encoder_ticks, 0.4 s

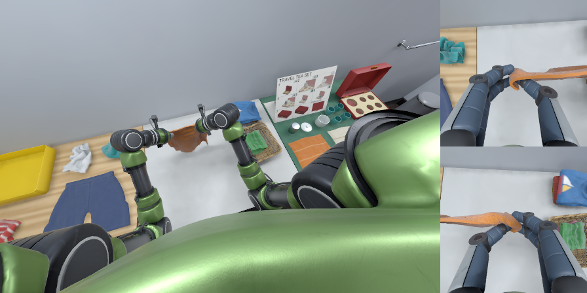R joints -17 1 130 31 -94 100, 508 -53 1070, 54 0 -84, 12 -99 8, 0, tips 0 -5 145, 12 6 146, -12 7 147. L joints -3 -2 133 39 -99 91, 505 138 1067, 55 0 -83, -11 -99 -8, 0, tips 0 6 146, 12 -7 148, -12 -5 147. Torso joints 697. Base. Camera 93 -17 1682, 42 -12 -90, -27 -96 0
1851,2062,3529,2395,977,3184,0,0,-5,145,12,6,146,-12,7,147,2019,2025,3561,2489,917,3078,0,0,6,146,12,-7,148,-12,-5,147,697,0,0,2048

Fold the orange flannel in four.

1854,2059,3530,2396,976,3179,0,0,22,127,12,-16,134,-12,-16,135,2019,2029,3562,2488,911,3082,0,0,-24,127,12,18,134,-12,16,134,697,0,0,2048
